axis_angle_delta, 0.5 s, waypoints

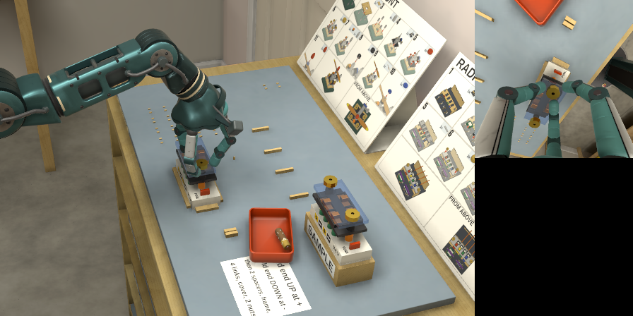R 504 -170 941, 0 -1 -100, -87 50 0, 32, tips 0 -24 152, 21 12 152, -20 12 153. Base. Camera -174 -954 1737, 56 57 -61, 72 -69 2

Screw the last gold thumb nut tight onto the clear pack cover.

position: 0.1 0.0 0.0; rotation: 0.06 0.00 -1.00 4.3; gripper: 0.5; thumb: 0.0 0.5 0.1; index: -0.7 -0.4 0.0; middle: 0.7 -0.4 0.0
base: 0.0 0.0 0.0
